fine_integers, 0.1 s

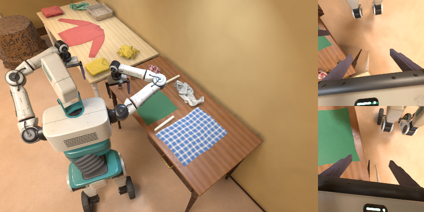R 342 -280 981, 0 0 -100, 0 100 0, 128. L 443 -2 1117, 0 0 -100, 0 100 0, 128. Base. Camera -734 -167 2118, 59 -24 -77, -33 -94 3
34196,-27964,98098,1,-31373,4,12800,44261,-155,111662,3,-31366,4,12800,0,0,0

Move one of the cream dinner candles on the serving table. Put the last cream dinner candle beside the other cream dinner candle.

34024,-27974,98183,0,-31416,1,12800,44058,-177,111787,2,-31413,4,12800,10,2,-190
